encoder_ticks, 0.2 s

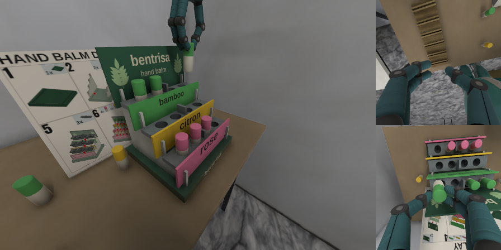R joints 98 63 -74 82 -78 93 111, 531 -246 291, -1 4 -100, -34 94 4, 20, tips 0 -19 145, 12 19 146, -12 17 146. L joints 101 119 -74 129 -64 96 -54, 270 399 341, 0 1 -100, 3 -100 -1, 26, tips 0 22 145, 12 -21 146, -12 -21 147. Torso joints 478. Base. Head -30 33. Camera 185 -44 292, 73 -42 -55, -50 -87 0
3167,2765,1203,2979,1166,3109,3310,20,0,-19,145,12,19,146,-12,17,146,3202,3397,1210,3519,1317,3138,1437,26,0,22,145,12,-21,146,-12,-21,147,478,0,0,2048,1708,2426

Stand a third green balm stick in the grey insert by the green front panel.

3174,2716,1204,3003,1164,3100,3361,5,0,-11,143,12,13,145,-12,12,145,3202,3398,1210,3519,1317,3138,1437,26,0,22,145,12,-21,146,-12,-22,146,478,0,0,2048,1708,2426
